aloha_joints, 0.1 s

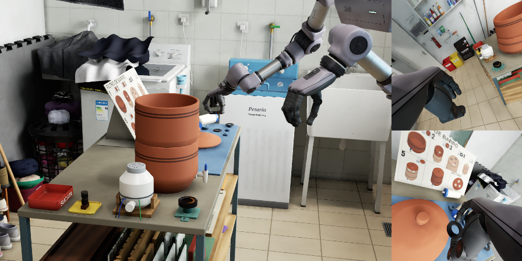R joints -25 41 81 -3 -47 95, 287 -640 126, 8 0 -100, 32 -95 3, 19, tips 15 23 108, 23 69 110, 5 44 64, -12 42 57, -28 39 52. L joints 18 27 112 37 -90 -7, 531 350 386, 0 0 -100, -94 35 0, 24, tips 15 -27 125, 22 -67 126, 5 -67 125, -13 -66 121, -32 -68 109. Torso joints 743. Base. Camera 1310 1438 754, -39 -87 -29, -91 41 2
[0.307, 0.468, 1.951, 0.649, -1.573, -0.117, 0.25, 0.015, -0.027, 0.125, 0.022, -0.067, 0.126, 0.005, -0.067, 0.125, -0.013, -0.066, 0.121, -0.032, -0.068, 0.109, -0.433, 0.716, 1.414, -0.049, -0.825, 1.666, 0.20, 0.015, 0.023, 0.108, 0.023, 0.069, 0.110, 0.005, 0.044, 0.064, -0.012, 0.042, 0.057, -0.028, 0.039, 0.052, 0.743, 0.000, 0.000, 0.000]

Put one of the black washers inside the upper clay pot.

[0.307, 0.468, 1.952, 0.648, -1.573, -0.117, 0.25, 0.015, -0.028, 0.125, 0.022, -0.067, 0.126, 0.005, -0.067, 0.125, -0.013, -0.066, 0.121, -0.033, -0.067, 0.109, -0.436, 0.765, 1.550, 0.011, -0.869, 1.557, 0.04, 0.016, 0.025, 0.107, 0.023, 0.065, 0.108, 0.005, 0.045, 0.064, -0.012, 0.042, 0.058, -0.027, 0.039, 0.052, 0.743, 0.000, 0.000, 0.000]
